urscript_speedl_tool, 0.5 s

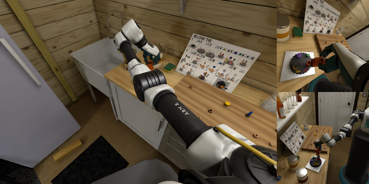R 73 425 614, 0 100 1, 100 0 8, 24, tips 14 26 124, 23 65 126, 6 65 125, -10 43 56, -22 41 51. Base. Head -21 48. Camera 1548, 0 75 67, 100 0 0

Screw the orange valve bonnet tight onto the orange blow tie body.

speedl(in_tool([-0.001, -0.001, -0.001, 0.01, 0.00, -0.61]), a=5)
rq_move(145)
set_thumb([-0.004, -0.042, 0.006])
set_index([0.002, 0.034, 0.004])
set_middle([0.000, 0.031, 0.005])
set_ring([0.001, -0.003, 0.005])
set_little([-0.001, 0.000, 0.004])
set_base([0.000, 0.000, 0.000])
set_head([0.00, 0.00])
